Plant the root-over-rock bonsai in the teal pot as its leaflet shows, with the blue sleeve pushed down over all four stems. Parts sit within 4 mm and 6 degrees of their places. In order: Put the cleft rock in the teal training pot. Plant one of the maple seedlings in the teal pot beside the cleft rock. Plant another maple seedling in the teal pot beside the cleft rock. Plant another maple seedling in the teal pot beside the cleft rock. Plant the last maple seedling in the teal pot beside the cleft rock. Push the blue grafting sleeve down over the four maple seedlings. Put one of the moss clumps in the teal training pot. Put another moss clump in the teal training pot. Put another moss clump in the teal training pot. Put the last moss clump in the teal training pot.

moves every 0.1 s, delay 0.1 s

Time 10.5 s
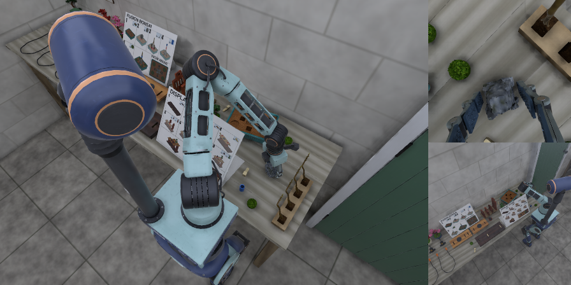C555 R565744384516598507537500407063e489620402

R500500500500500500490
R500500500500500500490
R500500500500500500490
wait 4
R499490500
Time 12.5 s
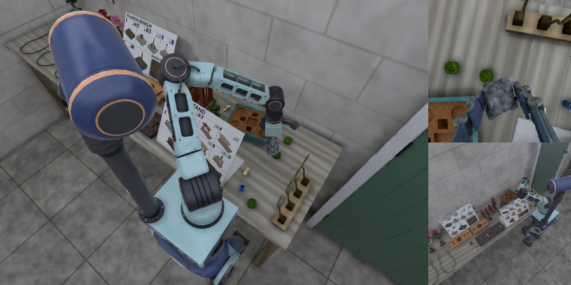C555 R563720400517598496476500403054e468623401

R497488518501519500500
R497489518500518500500
R496489519500518500500
R496490519500518500500
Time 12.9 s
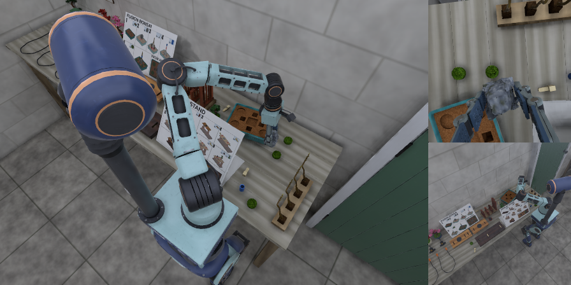C555 R562716408515598491450500413054e465628403

R496491519500518500500
R497491520501519500500
R497491520501519500500
R496493520501518500500
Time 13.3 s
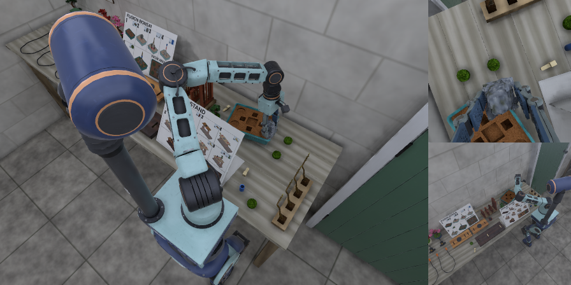C555 R560712417513598487428500431054e466633405

R495495520501518500500
R495495521500518501500
R495496521500518501500e509513507
R495497520501518500500e508511506
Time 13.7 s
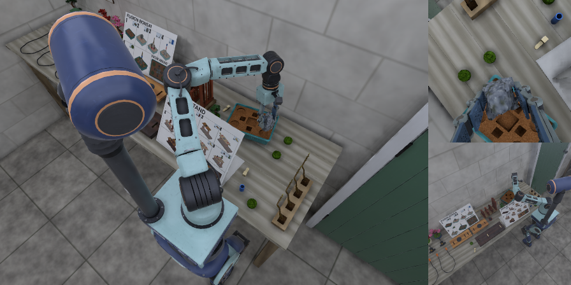C555 R558710426508598484412500453054e468637407

R494498521501518500500
R494499521501518500500
R494502520500518500500
R494503520500519500500
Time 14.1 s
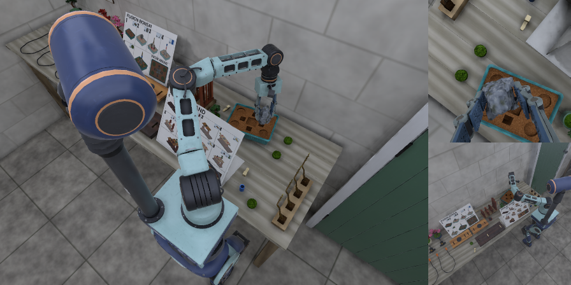C555 R556710435504598483402500479054e472641410

R494504520501519500500
R493507519501518500500
R493508518500518501500
R493509518500518501500
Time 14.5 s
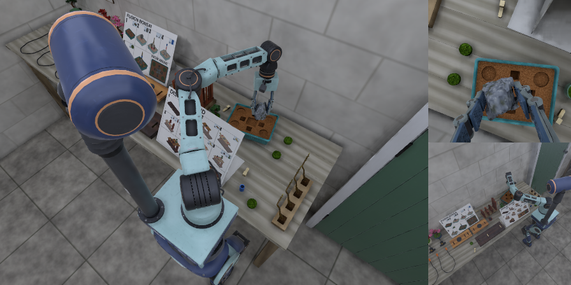C555 R553712444499598482400501508054e477645411

R493512516501518500500
R491518515501517500500
R491523514501516500500
R494524508500510500500
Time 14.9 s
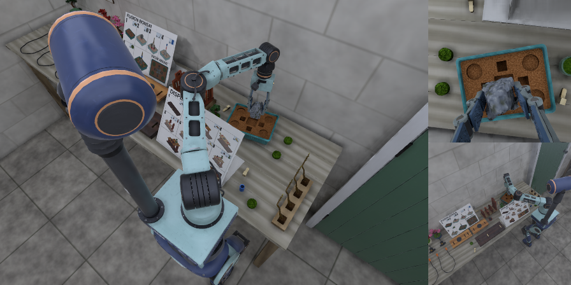C555 R549719451494598483406500534054e480649413

R496520501500504500500
R498510499
R499502499
hold
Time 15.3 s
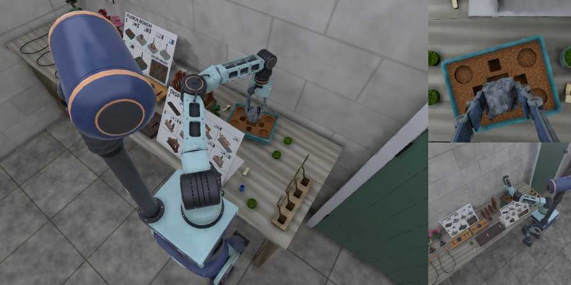C555 R548727452493598484409500540054e480654414

hold
hold
R500500498
R499502497501500500500
R499503497
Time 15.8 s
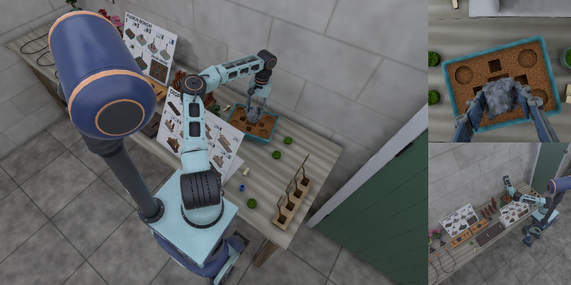C555 R548727451493598484408500540054e480654413

R498502497501501499500e493505500
R498503496e493505500
R499503497
R500504499
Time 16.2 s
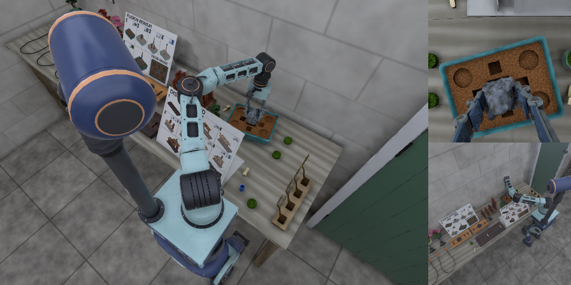C555 R547729450494599485409500541054e477655413

R500505500
R500505500
R500504500
R500504500
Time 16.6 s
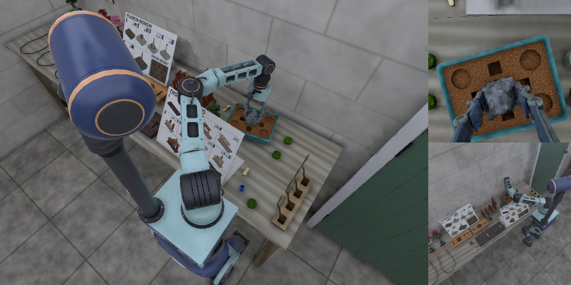C555 R547732450494599485409500541054e477656414

R500504500
R500503500
hold
hold
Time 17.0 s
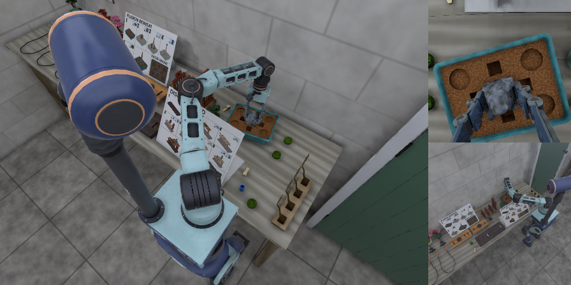C555 R547734450494599485409500541054e477657414

R500500500500500500517
hold
hold
hold
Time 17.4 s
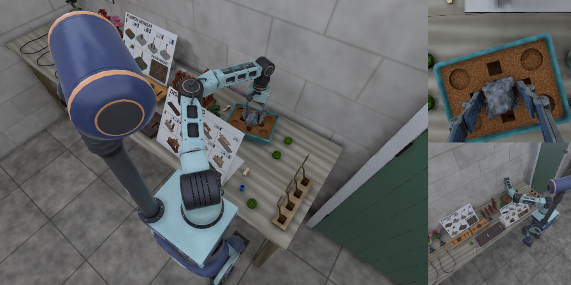C555 R547734450494599485409500541071e477657414

hold
hold
R500491500
R500481500500500500470
R499471499
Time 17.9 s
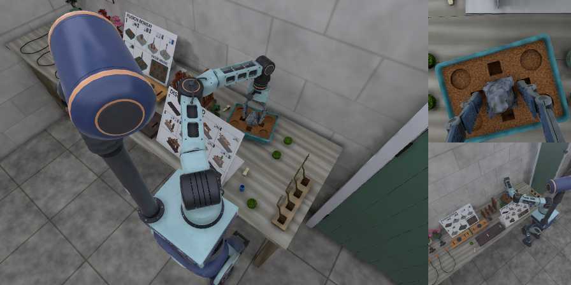C555 R547731450494599485409500541072e477657414

R500466496500499500500
R502462486500495500500
R506461474500491500500
R510468465500488500500e493482495
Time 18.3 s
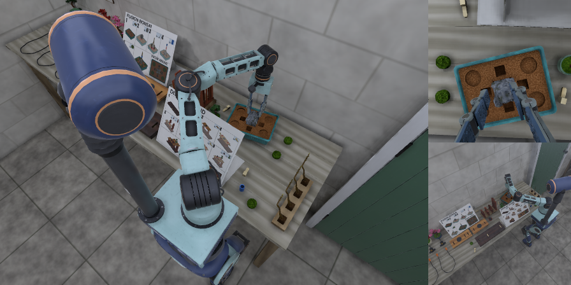C555 R548716446495599486407500536042e476648412

R515475459500485500500
R518483458499484500500
R521487456499484500500
R524492457499485500500
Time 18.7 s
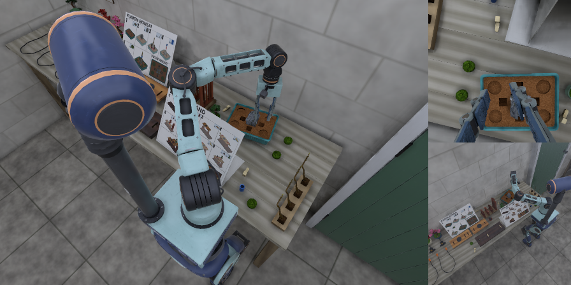C555 R554706428498599485401500515042e473640409

R526494458500485500500
R528496458500484499500
R529497458500484499500e515490498
R528499460500485500500e519491498
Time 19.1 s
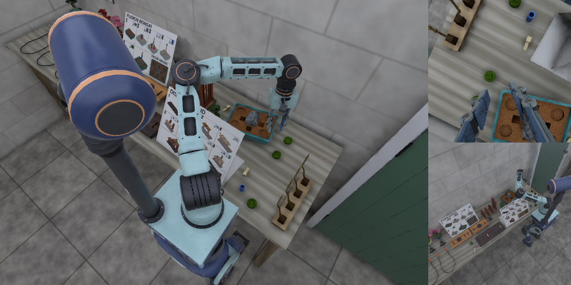C555 R566704409501599487400500491042e476633408

R529500460501485500500e522488497
R530501460502484500500e525486495
R530502460502484500500e529486494
R530504460502484500500
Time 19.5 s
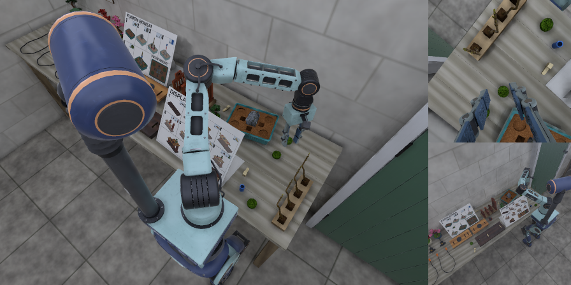C555 R578704391503599490405500468042e487628406

R529505461503485501500
R527507461503485501500
R526509460504485502500
R523511460504485502500
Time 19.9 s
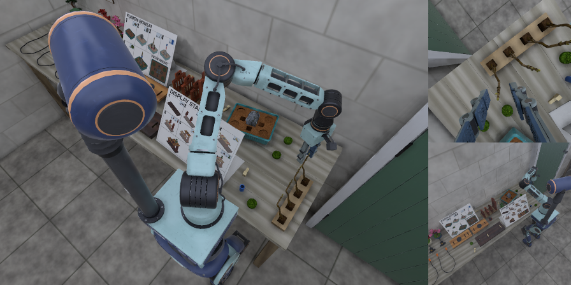C555 R590707374502600496415500447042e503621401

R520515459504485503500
R512520461505485504500e541498482
R505526464505485504500
R495535472504488503500
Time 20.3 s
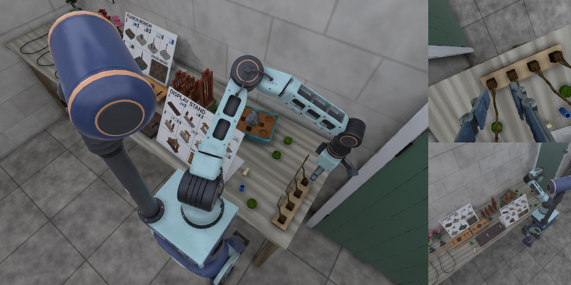C555 R597714357496600503430500429042e522618393

R487539483503492503500
R486533493501495502500
R491524500
R495512503
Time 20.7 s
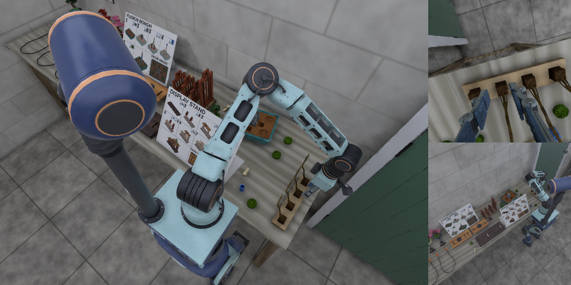C555 R593729350491599507438500421042e532621389

hold
hold
hold
R497505503499500500500
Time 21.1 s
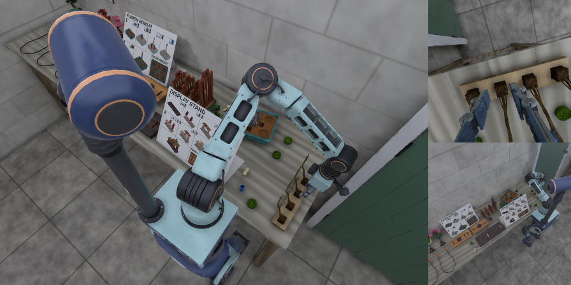C555 R592731351492599507438500421042e532622390

R493511507498499499500
R493516507
R495519504499500499500
R497518502
